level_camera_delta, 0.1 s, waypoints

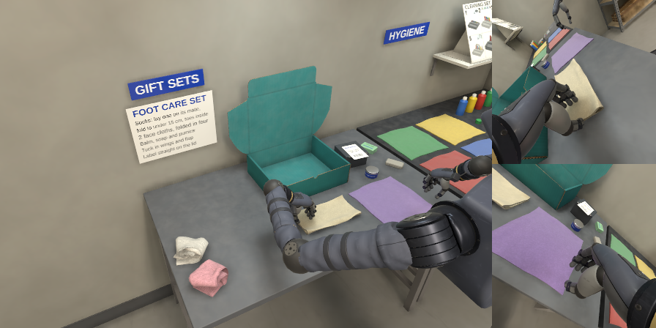R 709 923 1062, -7 100 2, -50 -5 87, 29, tips 15 25 124, 21 69 125, 4 69 125, -12 70 121, -28 71 109. L 193 967 980, 11 99 6, -91 12 -38, 36, tips 15 -21 124, 21 -72 125, 4 -72 125, -13 -73 122, -28 -75 109. Base. Camera 1809, -2 58 81, 100 3 0

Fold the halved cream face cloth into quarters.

R505503496500500500499t500501500i500499500m500500500r500500500l500500500 L500514500500498500499t500500500i500500500m500500500r500500500l500500500 B500500500
